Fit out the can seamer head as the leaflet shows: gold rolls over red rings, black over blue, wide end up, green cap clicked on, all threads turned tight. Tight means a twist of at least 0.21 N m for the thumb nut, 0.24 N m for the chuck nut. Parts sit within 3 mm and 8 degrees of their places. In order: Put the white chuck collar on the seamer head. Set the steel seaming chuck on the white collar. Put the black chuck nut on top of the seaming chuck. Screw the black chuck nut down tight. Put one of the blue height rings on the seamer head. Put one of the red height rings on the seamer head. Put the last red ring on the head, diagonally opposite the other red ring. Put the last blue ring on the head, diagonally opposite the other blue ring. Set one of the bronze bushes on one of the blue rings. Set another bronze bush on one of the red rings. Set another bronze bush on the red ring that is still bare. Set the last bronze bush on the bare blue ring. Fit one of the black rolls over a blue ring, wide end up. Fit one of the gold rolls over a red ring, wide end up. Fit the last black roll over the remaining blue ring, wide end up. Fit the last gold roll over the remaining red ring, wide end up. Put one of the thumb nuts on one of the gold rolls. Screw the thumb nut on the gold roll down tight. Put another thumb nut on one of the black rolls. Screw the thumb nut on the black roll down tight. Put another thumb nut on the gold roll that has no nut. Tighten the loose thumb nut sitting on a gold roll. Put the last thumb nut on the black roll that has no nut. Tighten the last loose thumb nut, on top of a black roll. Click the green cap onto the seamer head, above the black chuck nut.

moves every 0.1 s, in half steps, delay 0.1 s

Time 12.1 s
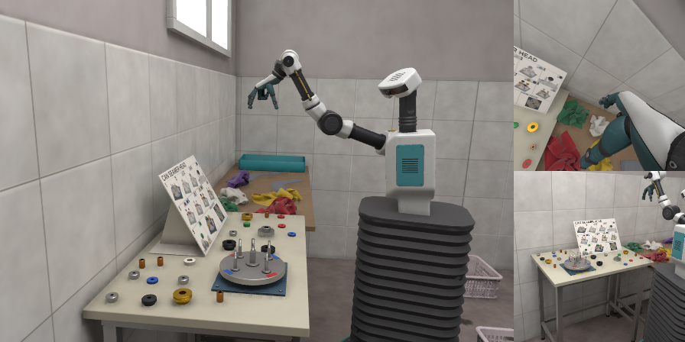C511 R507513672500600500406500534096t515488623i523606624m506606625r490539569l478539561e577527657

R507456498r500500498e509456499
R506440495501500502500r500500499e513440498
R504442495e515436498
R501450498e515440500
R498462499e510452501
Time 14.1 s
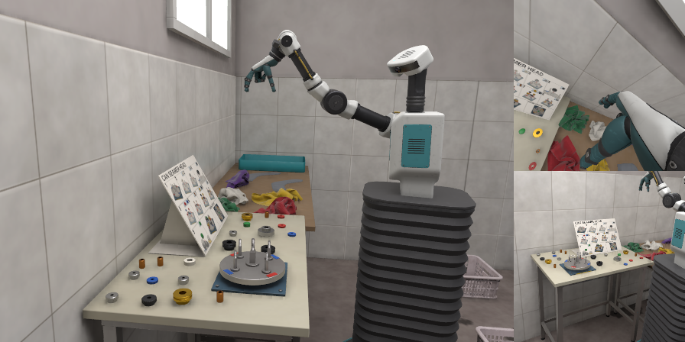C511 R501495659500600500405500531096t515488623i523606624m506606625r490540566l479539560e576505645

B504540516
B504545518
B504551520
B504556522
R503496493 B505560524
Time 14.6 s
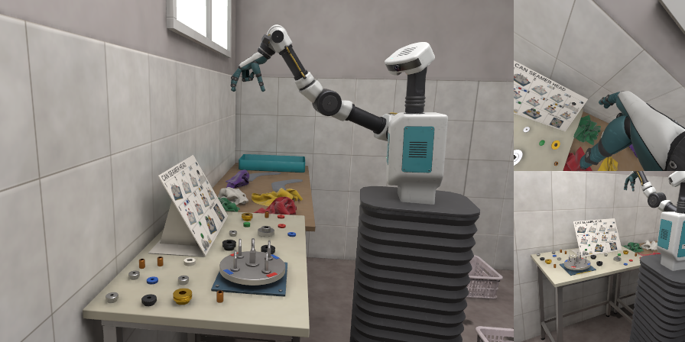C511 R490495629500600500403500525096t515488623i523606624m506606625r490540566l479539560e567505624

B505563525
B505565526
B505567527
B505570528
B506572528
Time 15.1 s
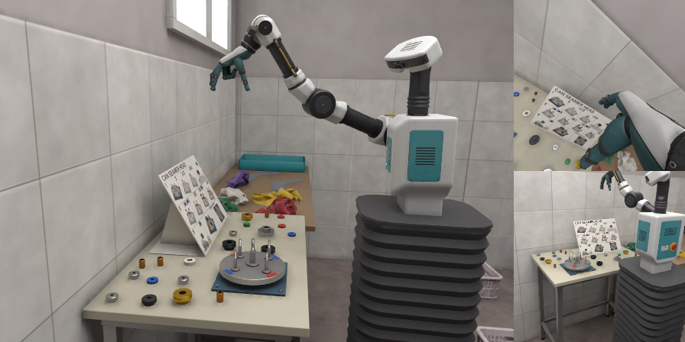C511 R476495581500600500401500515096t515488623i523606624m506606625r490540566l479539560e553506584

B506573529
B506574529
B505574529
B505571528
B505570528
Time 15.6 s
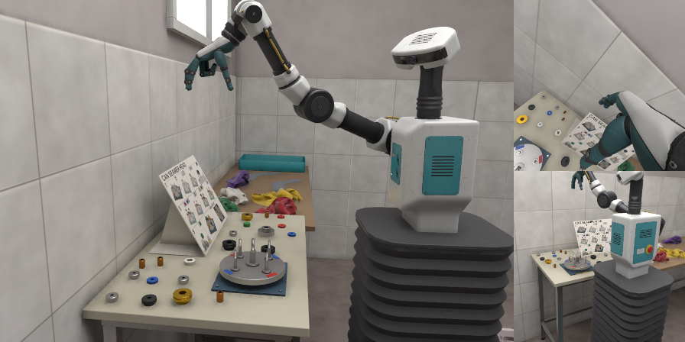C511 R466495525500600500400500504096t515488623i523606624m506606625r490540566l479539560e542506537

B505567527
B505565526
B505561524
B505559523
B505554521
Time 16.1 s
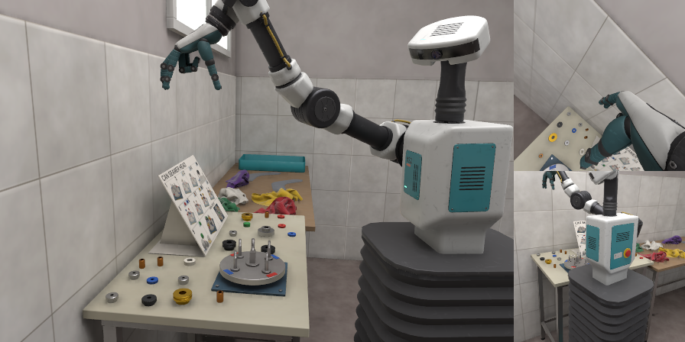C511 R462495470500600500400500494096t515488623i523606624m506606625r490540566l479539560e536506486

B504549519
B503544517
B503539516
B503533513
B503528511
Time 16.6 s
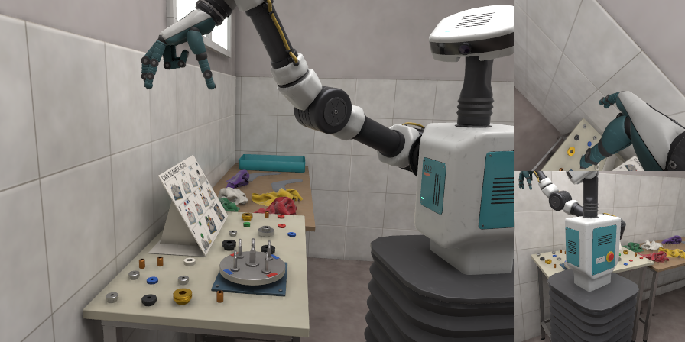C511 R463494437500600500401500488096t515488623i523606624m506606625r490540566l479539560e536506458

B502522509
B502515506
B501508503
hold
hold
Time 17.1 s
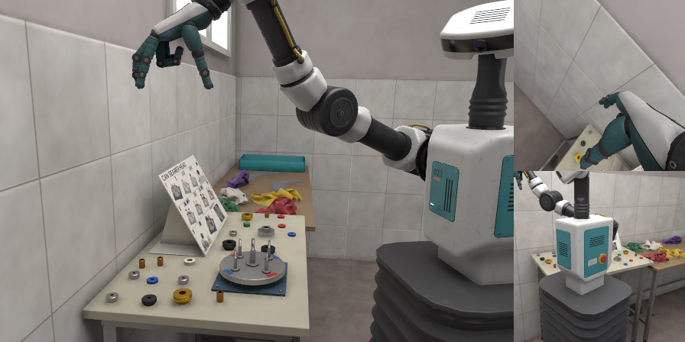C511 R463495427500600500401500486096t515488623i523606624m506606625r490540566l479539560e536506449

hold
hold
hold
hold
E490501
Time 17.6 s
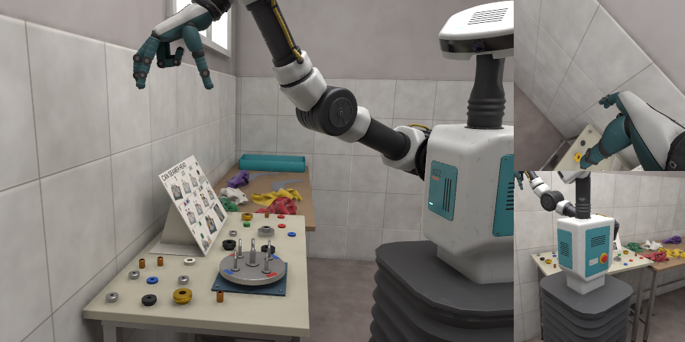C511 R463495428500600500401500486096t515488623i523606624m506606625r490540566l479539560e536506449

E468502
E438503
E406505
E378506
E357507
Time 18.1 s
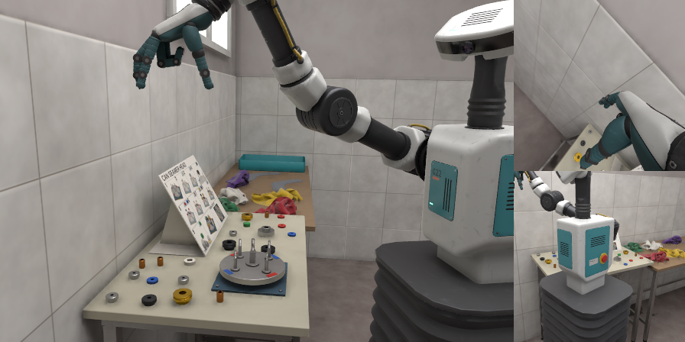C511 R463494428500600500401500486096t515488623i523606624m506606625r490540566l479539560e536506449

E344508
E340508
E345508
E359507
E380506
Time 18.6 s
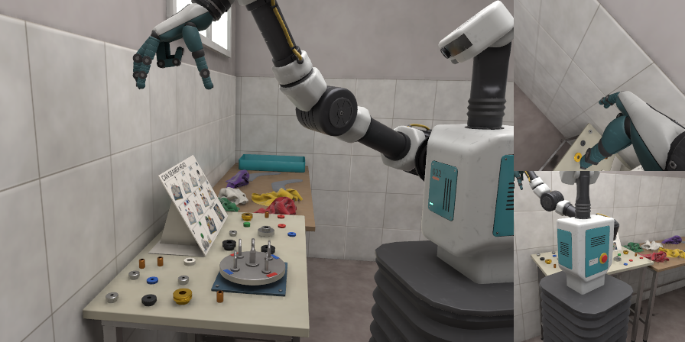C511 R463495428500600500401500486096t515488623i523606624m506606625r490540566l479539560e536506449

E408505
E442503
hold
hold
hold
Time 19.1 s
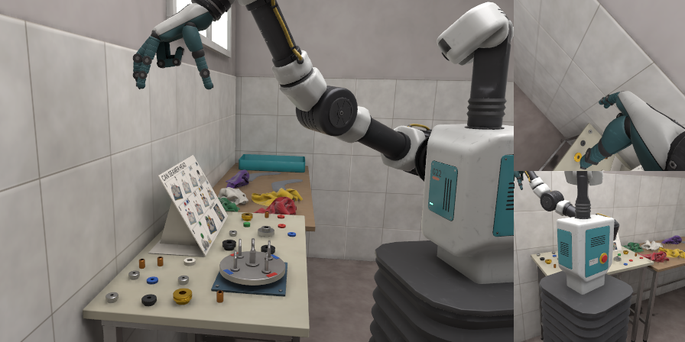C511 R463494428500600500401500486096t515488623i523606624m506606625r490540566l479539560e536506449

hold
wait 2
R491510505497498500500
R478528514493496501500t500505501i500493501m500494500
R462552532490492501500t500512501i500485501m500488500
R454570547487490501500t500512501i501486501m500488500
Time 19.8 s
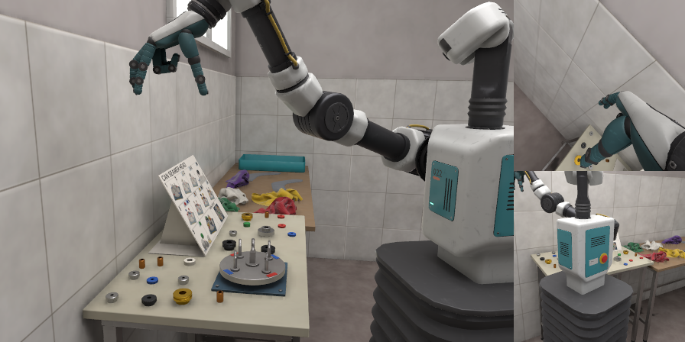C511 R460498430499600497401499484096t515491624i523601625m506603625r490540566l479539560e534508451

R455580560487490501500t500513500i501489500m500488500
R463584566489492502500t500512500i500489500m500488500
R474582569491492502500t500513500i500489500m500488500
R481580571494492503500t500512500i500490500m500488500
R488580573498492504500t500506500i500498500m500498500l500500499
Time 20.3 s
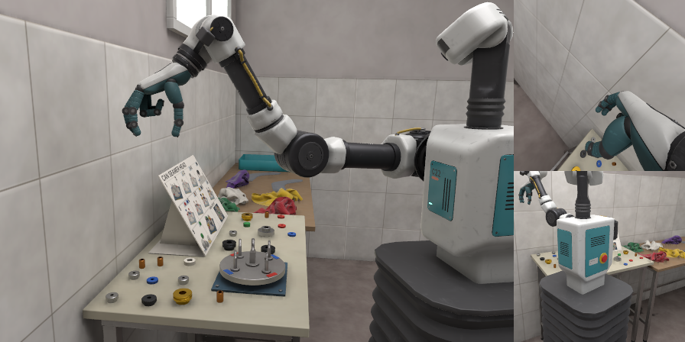C511 R449520446499599487403496476056t515511624i524581626m506583625r490540566l479539560e526530460

R493582576500492503500t501519497i499492499m500492498r500501498l500500498
R499582576504492502500t500502500i500497500m500497500r500501500l500500499
R503582575504492502500t501514497i499490498m500489498r500501498l500500499
R506582573507492502500t499493501i500502500m500500501r500500501l500500501
R508582574508492503500
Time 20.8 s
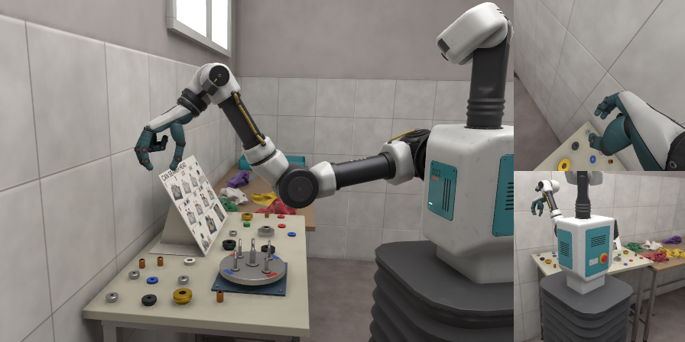C511 R448544468497599489405494469030t516526623i523571624m506572624r490541565l478539559e524555476

R509582573510492502500
R510584574511492501500
R511584571511490501500
R509584570511490501500
R508586571510490499500
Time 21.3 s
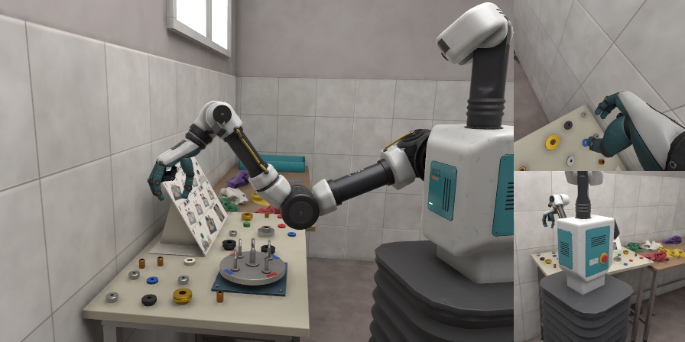C511 R449563485496600497408496461043t515518624i523576625m506576625r490540566l478539560e529569488

R506586570510492499500
R505586568508492500500
R504586567508492500500
R502586568506494500500
R502586571506496500500
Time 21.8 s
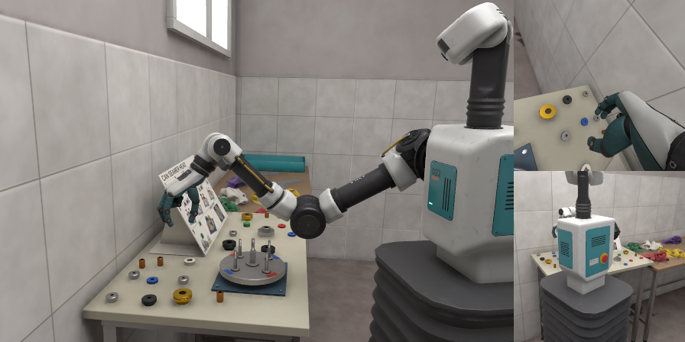C511 R450588505497600505411500454043t515518624i523576625m506576625r490540566l478539560e539581507

R503586572
R503584572504500502500
R503582572504504502500
R505578571
R507568564503504503500
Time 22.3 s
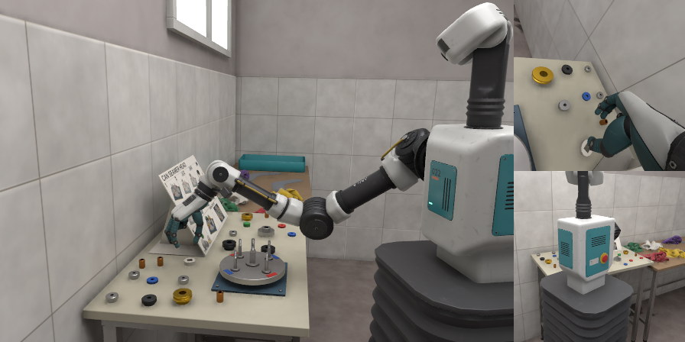C511 R450611524497600509411501454043t515518624i523576625m506576625r490540566l478539560e547586518

R508554557501506504500
R506534540
R505518523
R504506507
R503500500
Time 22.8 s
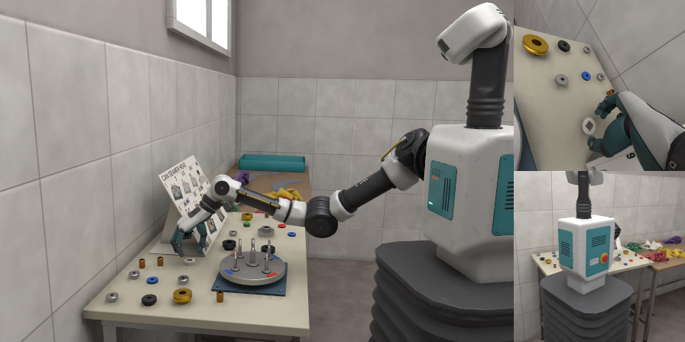C511 R451620534495599509410500457043t515518624i523576625m506576625r490540566l478539560e550586523

hold
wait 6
R504494496
R504492496
hold
hold
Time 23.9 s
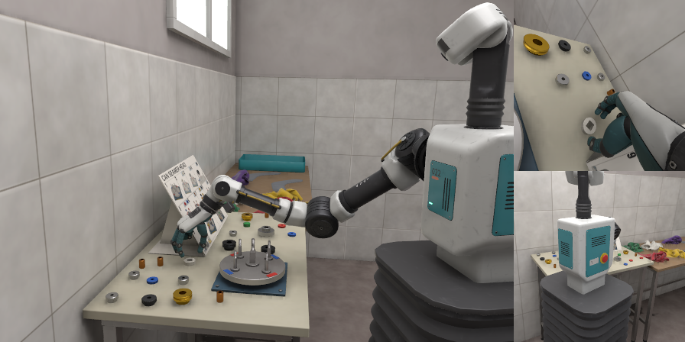C511 R451620534495599509410500457043t515518624i523576625m506576625r490540566l478539560e551587523

hold
R503500497501502499500
R502506496
R503512494
R503514497
R503516497
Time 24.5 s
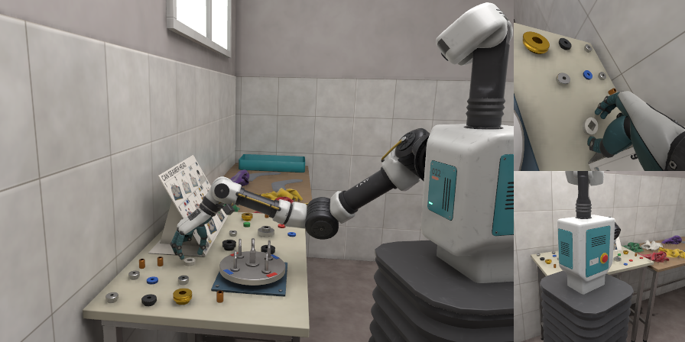C511 R452622533496599510409501458043t515518624i523576625m506576625r490540566l478539560e551587522

R501514499
R501510499
R503506497
R503506497
R503508497
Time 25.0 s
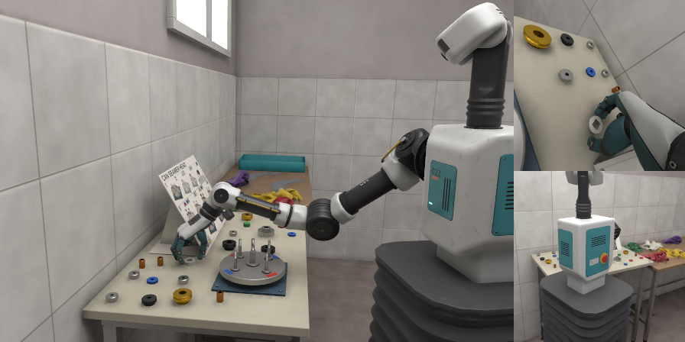C511 R451626533496599510409501458043t515518624i523576625m506576625r490540566l478539560e551588522

hold
hold
Ri501501500
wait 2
R501496499i501501501
Rt500506500i500495501m500494500
R501494499t500512500i500489500m500489500
Rt501504500i500498500m500498500
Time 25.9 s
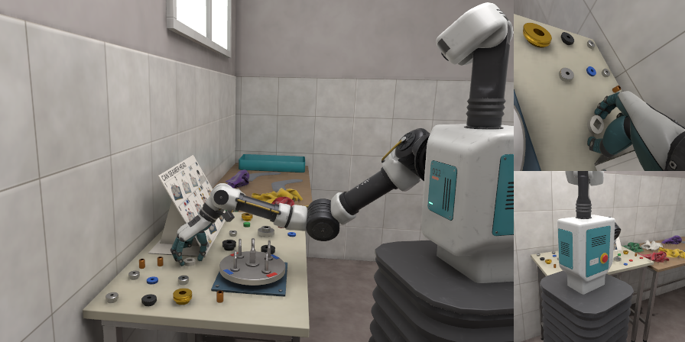C511 R451626533496599510409500458042t515518624i524575626m506575625r490540566l478539560e551588521

Rt501508499i499496499m500497499r500500498l501500498
Rt501511498i499496499m500496498r500500497
Rl501501497
Rt500506499r500500497
Rr500500497l501500498
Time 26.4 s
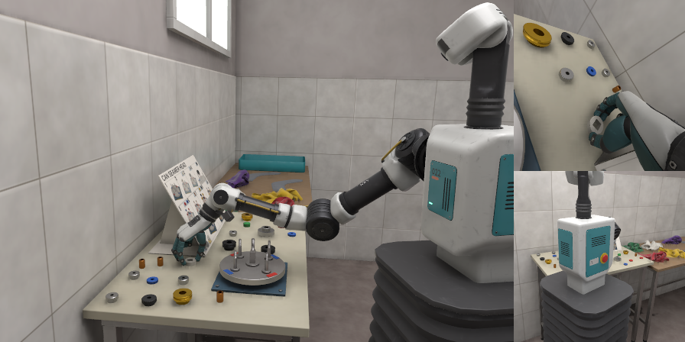C511 R451626533496599510409501458030t515525624i524570625m506570625r490540564l479539557e551588521

Rl500500498
Rt500507498r500500497l500500498
hold
Rr500501497l500501498
hold
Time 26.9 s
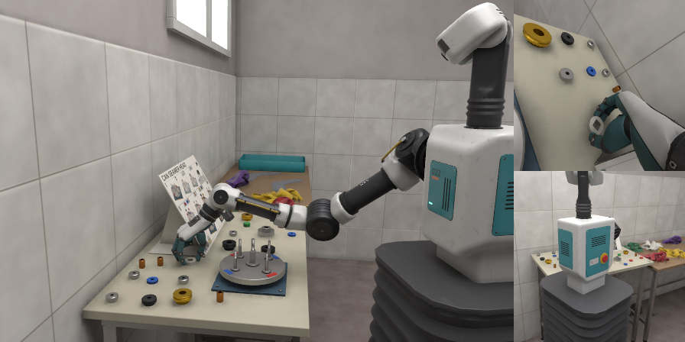C511 R451626533496599510409501458030t515525624i524570625m506569625r490540560l479540554e551588521

hold
R501484499r500501499l500501499
R503468497
R505436490500504500500
R512412481500510500500r499501499l500500499
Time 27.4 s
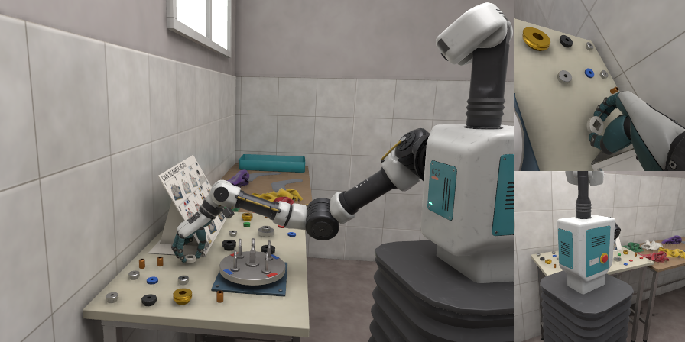C511 R451623533496599510409501458030t515525624i524570625m506569625r490542557l478541552e550588522

R524400464500520500500
R539406448500528500500t500508498
R556420436500534500500t501510498i500495499m500495499r500501499
R571432433501536499500t501511498
R585446439501534499500
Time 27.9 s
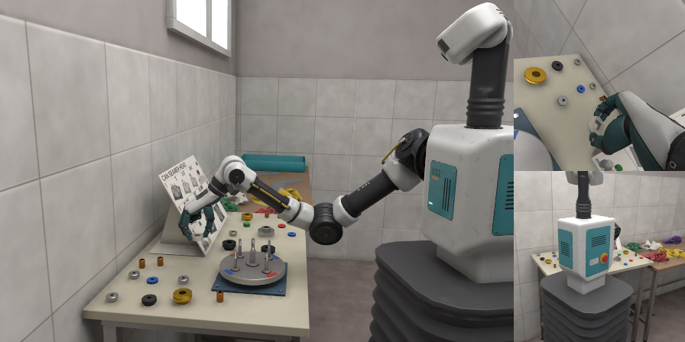C511 R462599520498599511402500482029t514525624i524570625m506569625r490543556l478541551e554593518

R596456448499528499500
R607466460499520499500
R612472472500512497500
R610480487500504497500
R602488499500496497500
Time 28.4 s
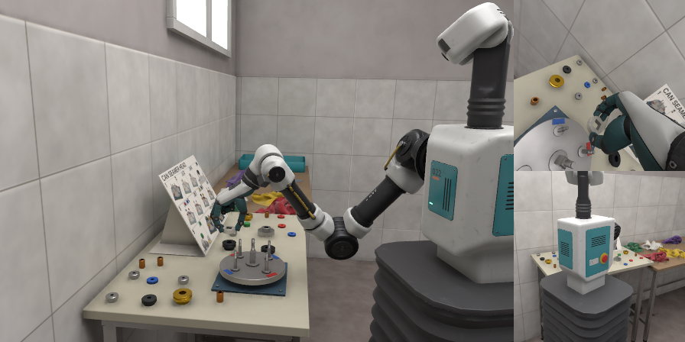C511 R488591512499599511400499497029t514525624i524570625m506570625r490543556l478541551e566601518

R580498505500492497500
R552506504500490497500
R525510501
R510508496
Rt501506499i499496499m500496499
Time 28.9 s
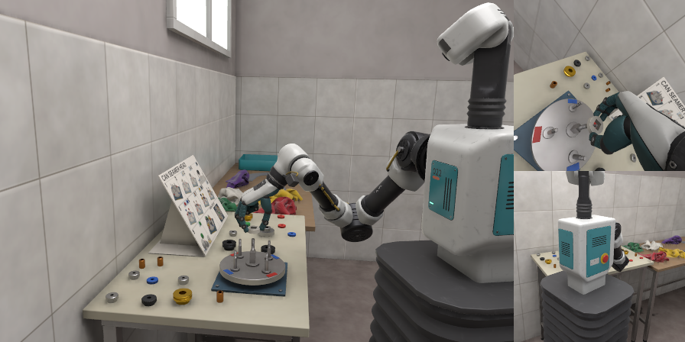C511 R500592513499599511400500492029t514525624i524570625m506570625r490543556l478541551e579595538

hold
hold
hold
hold
R500498497
hold
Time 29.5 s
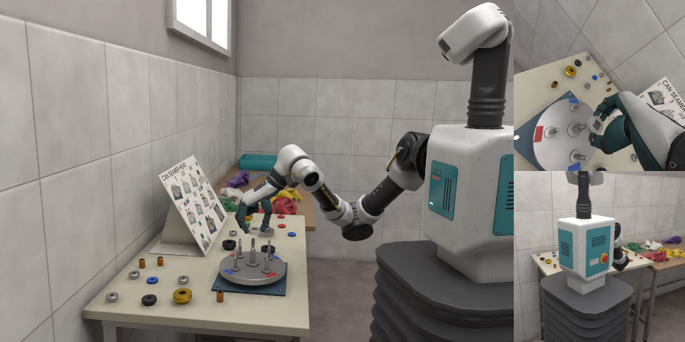C511 R500592513499599511400500492030t515525624i524570625m506569625r490543556l478541551e579595538

hold
hold
hold
R499498496
hold
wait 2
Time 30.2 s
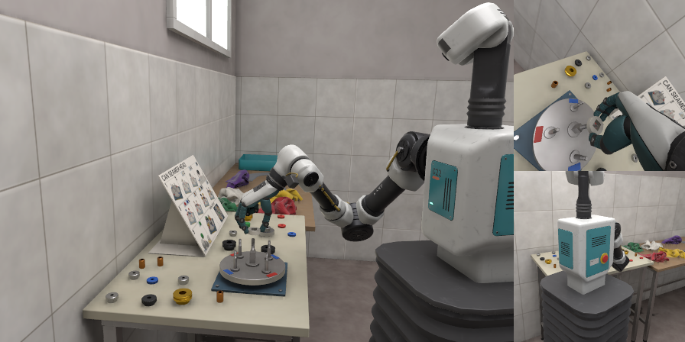C511 R500593513499599511400500492030t515525624i524570625m506569625r490543556l478541551e579595538

R497502494500496500500
R496508493500494500500
R496512493
R499512496
R499512496
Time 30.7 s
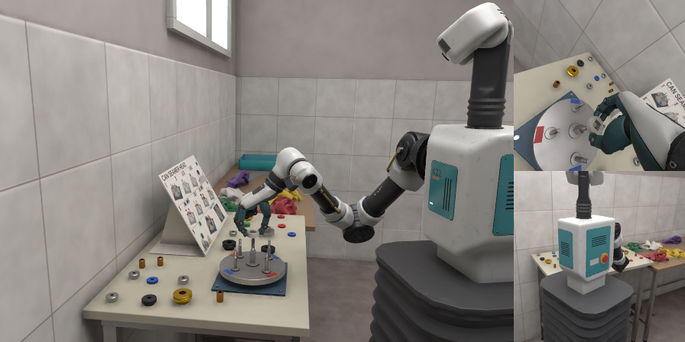C511 R499595513499599511401500489030t515525624i524570625m506569625r490543556l478541551e580596537

R502512496
R502514496
R500516497
R500518497t500508499i500497500
R500518497
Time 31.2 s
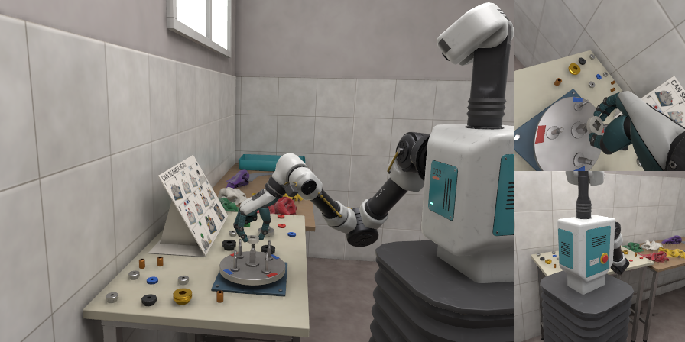C511 R499599513499599511401500489030t515525624i524570625m506569625r490543556l478541551e582598535

R500518497
R502518496
R502518496
R500518497
R500518497
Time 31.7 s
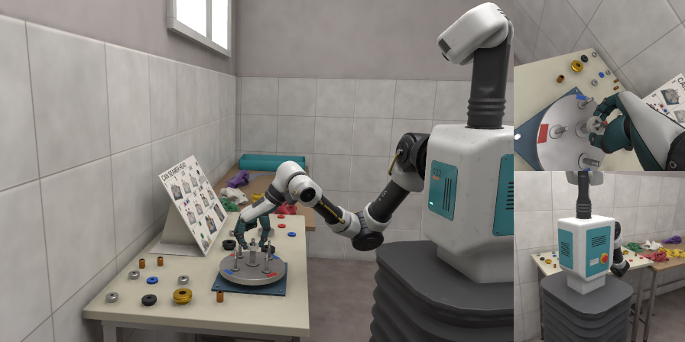C511 R499605513499599511401500489030t515525625i524570626m506569625r490543556l478541551e586601533

R500518497
R500518497
R500520497
R499520496
R499520496
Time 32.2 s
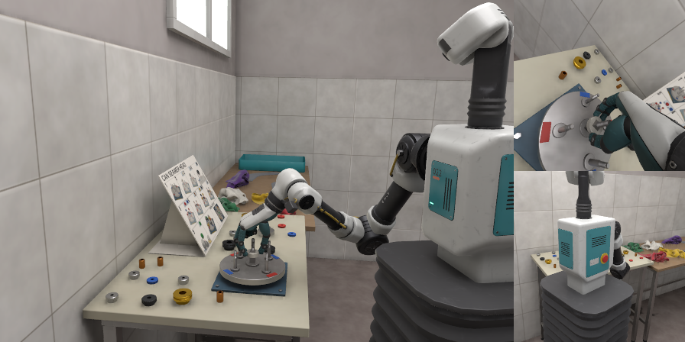C511 R500610513499599511401500489030t514525625i524570626m506569625r490543556l478541551e588603531

R499518496
R500516497t501510498i499497499
R500514497t501511497i499496499m500495498
R500508497t501512497
hold
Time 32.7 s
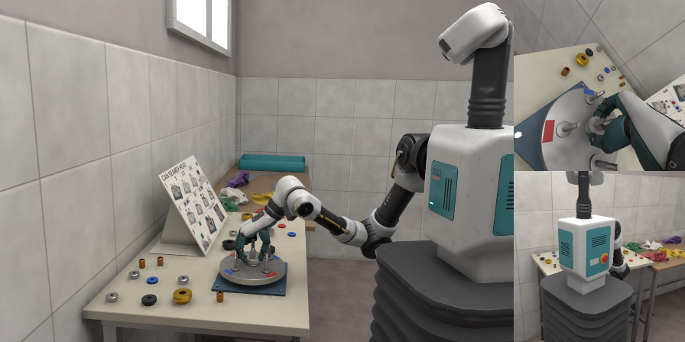C511 R500615512499599511401500489029t514525624i524569626m506569625r490543556l478541551e591605529

hold
Rt501508498i500497499m500496499
Rt500503500i500499500m500499500
Rt500499500i500501500m500501500
Rt500497500i500503500m500503500
Rt500495500i500505500m500505500
Rt501493500i500506500m500507500r500498503l500500503
Rt501495500m500504500r500499503l500499503
Rr500498506l501498506
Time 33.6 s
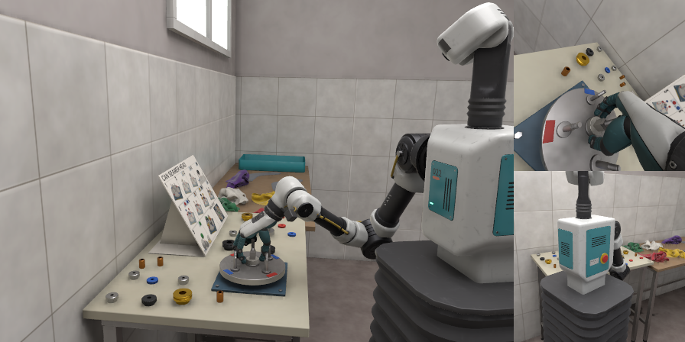C511 R499615512499599511401500489040t514519625i524574626m506574625r490543557l478541552e591605528

hold
Rl500500503
R500496497r500500502l500500502
R500486497r500500502
R500474497r500500502
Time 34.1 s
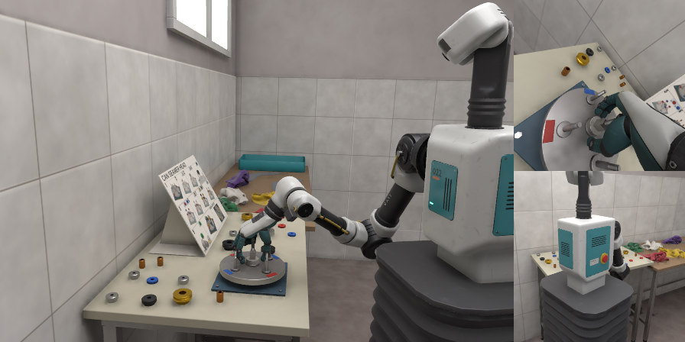C511 R499615512499599511401500489045t515517624i524577626m506576625r490541563l478540558e591605529

R500454497r500500502l501500501
R500440497
R500432497
R500432497t500499500i500501500m500502500
R500438506500508500500
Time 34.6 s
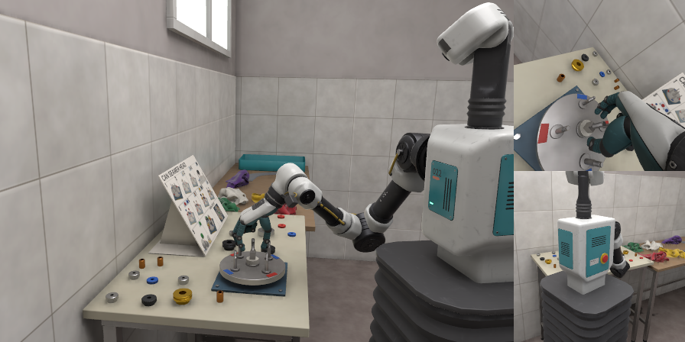C511 R499602512499599511401500489045t515517624i524577626m506576625r490541565l479539559e584599535

R499444517500520500500m500501500
R499458541500540500500
R500468565499558501500
R500478584497570500500
R501488591497574500500
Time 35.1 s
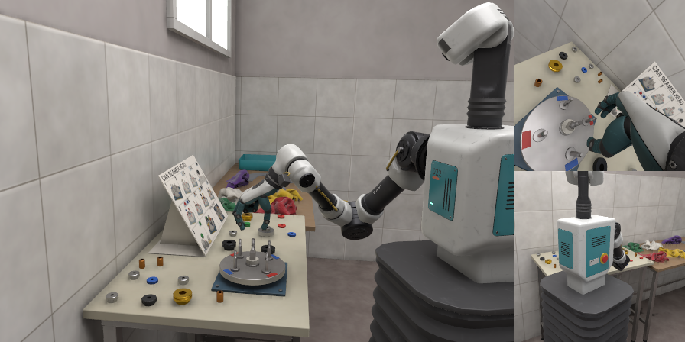C511 R499591523502600510402500521047t515516624i524577626m506578625r490541565l479539559e579590544

R499494595497574503500
R501500596498574504500
R502502601498574504500
R505508604497576503500
R507510607498574504500
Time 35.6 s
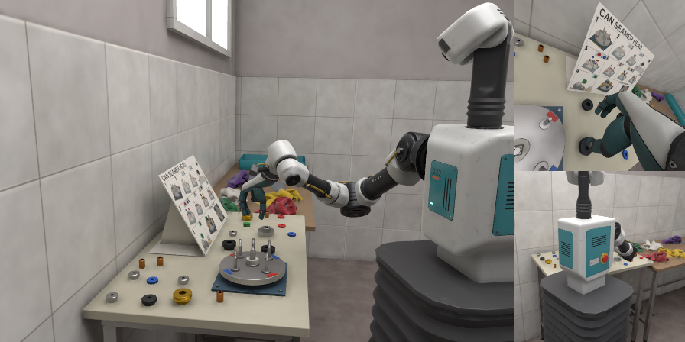C511 R500591546504600504431500572047t515516624i524577626m506578625r490541565l479539559e581580554

R509514608498574504500
R514516608500570506500
R519520607500568506500
R524524607501564504500
R529526603501560504500
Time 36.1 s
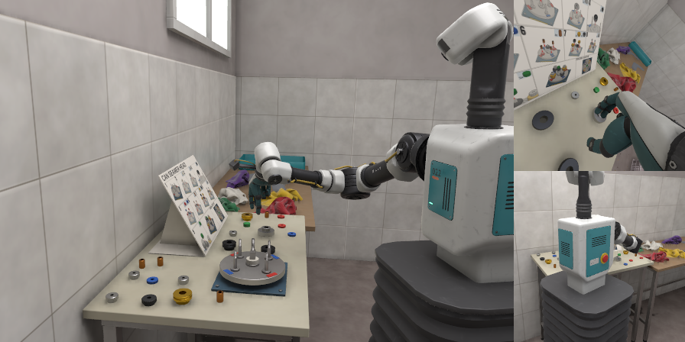C511 R502596574502600500487500599047t515516624i524577626m506578625r490541565l479539559e583569561

R535530595501554501500
R538534584503546500500
R532534560503532500500
R524530535501518501500
R515520513
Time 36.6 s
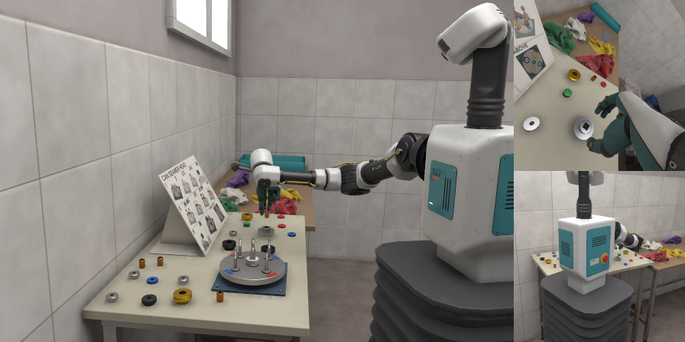C511 R510606598500600500532500595047t515516624i524578626m506578625r490541565l479539559e584566562

R508510503
R503502497
hold
hold
hold
